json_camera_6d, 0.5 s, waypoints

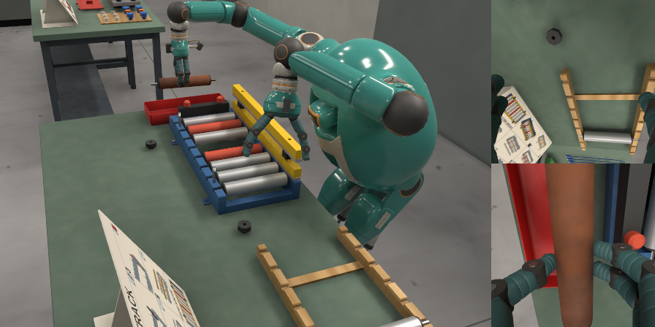R -230 -296 1735, -3 86 50, 37 48 -80, 31, tips 0 -23 145, 12 25 146, -12 25 146. L 74 -27 1181, -12 97 20, 98 7 20, 126, tips 0 75 145, 12 -75 146, -12 -74 146. Base. Camera 796, 3 -86 -51
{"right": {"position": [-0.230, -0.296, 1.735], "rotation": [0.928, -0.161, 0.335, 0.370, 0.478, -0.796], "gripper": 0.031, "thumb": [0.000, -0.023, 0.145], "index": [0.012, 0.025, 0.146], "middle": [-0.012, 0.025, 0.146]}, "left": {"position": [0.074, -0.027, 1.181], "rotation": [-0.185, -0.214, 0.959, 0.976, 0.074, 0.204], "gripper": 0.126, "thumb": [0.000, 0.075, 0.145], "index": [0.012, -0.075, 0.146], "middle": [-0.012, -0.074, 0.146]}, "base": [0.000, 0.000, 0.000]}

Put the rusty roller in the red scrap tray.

{"right": {"position": [-0.233, -0.274, 1.796], "rotation": [0.929, -0.177, 0.325, 0.370, 0.482, -0.794], "gripper": 0.016, "thumb": [0.000, 0.006, 0.131], "index": [0.012, 0.001, 0.138], "middle": [-0.012, 0.000, 0.137]}, "left": {"position": [0.074, -0.027, 1.181], "rotation": [-0.185, -0.214, 0.959, 0.976, 0.074, 0.204], "gripper": 0.126, "thumb": [0.000, 0.075, 0.146], "index": [0.012, -0.074, 0.146], "middle": [-0.012, -0.074, 0.146]}, "base": [0.000, 0.000, 0.000]}
